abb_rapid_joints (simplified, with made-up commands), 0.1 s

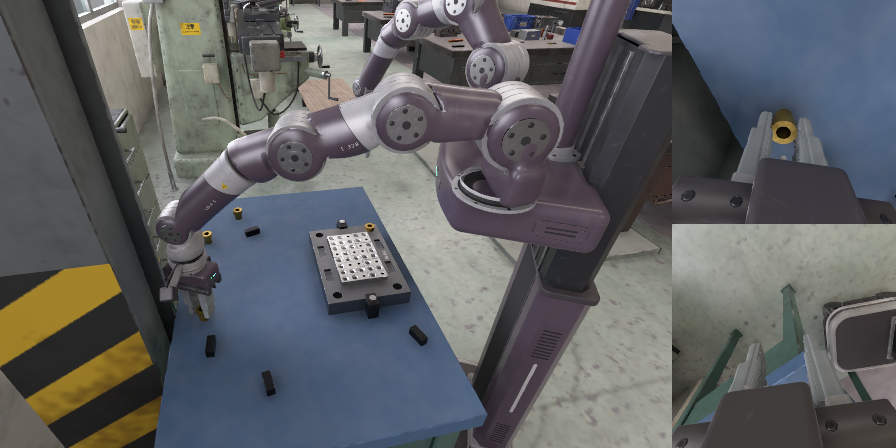R joints 36 40 57 50 0 32 54, 411 -446 89, 0 0 -100, -100 1 0, 39. L joints 13 85 13 34 0 48 -103, 585 307 33, 0 0 -100, -100 0 0, 24. Torso joints 831. Base. Camera 165 767 649, 22 -79 -58, -96 -28 2
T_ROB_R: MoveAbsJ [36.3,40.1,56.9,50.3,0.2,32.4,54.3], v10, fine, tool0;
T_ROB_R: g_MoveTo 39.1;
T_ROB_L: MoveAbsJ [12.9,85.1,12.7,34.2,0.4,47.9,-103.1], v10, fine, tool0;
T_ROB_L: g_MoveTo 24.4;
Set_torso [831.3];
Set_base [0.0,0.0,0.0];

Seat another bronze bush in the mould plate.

T_ROB_R: MoveAbsJ [36.4,40.0,56.9,50.3,0.2,32.4,54.2], v10, fine, tool0;
T_ROB_L: MoveAbsJ [12.5,82.0,14.6,36.6,0.4,46.6,-102.7], v150, fine, tool0;
T_ROB_L: g_MoveTo 0.0;
Set_base [0.0,0.1,0.0];
